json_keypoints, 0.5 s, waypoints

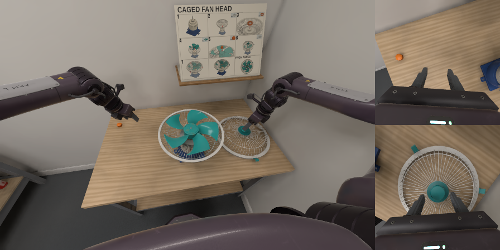R 526 -428 106, 16 11 -98, 56 -83 0, 65. L 631 194 163, 31 -18 -93, -44 -90 2, 50. Base. Head -10 49. Camera 133 -14 631, 65 -11 -76, -17 -99 0
{"right": {"points": [506.4, -441.4, 224.0, 502.2, -392.8, 106.4, 550.0, -463.0, 106.4]}, "left": {"points": [593.7, 215.7, 275.2, 615.1, 162.9, 163.8, 646.3, 225.9, 162.2]}, "base": [0.0, 0.0, 0.000], "head": [-0.173, 0.851]}

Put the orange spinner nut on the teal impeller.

{"right": {"points": [506.9, -441.8, 223.9, 502.7, -393.2, 106.4, 550.5, -463.3, 106.3]}, "left": {"points": [673.8, 331.2, 169.5, 721.8, 296.6, 59.3, 720.3, 366.9, 59.0]}}
